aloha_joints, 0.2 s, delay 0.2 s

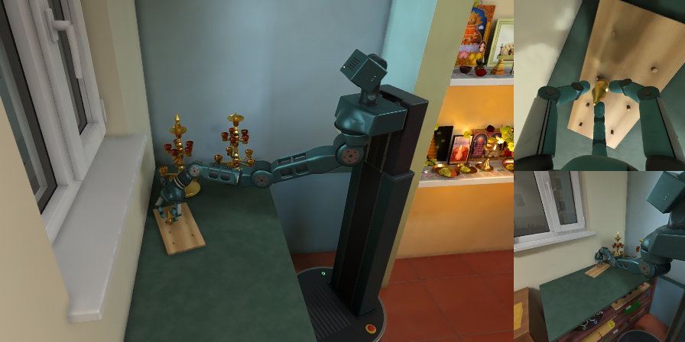R joints 31 61 37 19 -49 158, 697 -320 55, 22 -3 -97, -95 24 -22, 35, tips 0 -25 153, 23 13 152, -22 13 152. Torso joints 520. Base. Camera 947 925 1019, -40 -76 -51, -89 45 3
[0.535, 1.066, 0.653, 0.333, -0.848, 2.751, 0.24, 0.000, -0.025, 0.153, 0.023, 0.013, 0.152, -0.022, 0.013, 0.152, 0.520, 0.000, 0.000, 0.000]

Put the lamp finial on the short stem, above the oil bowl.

[0.535, 1.057, 0.613, 0.347, -0.800, 2.729, 0.15, 0.000, -0.017, 0.153, 0.018, 0.010, 0.152, -0.016, 0.009, 0.152, 0.520, 0.000, 0.000, 0.000]
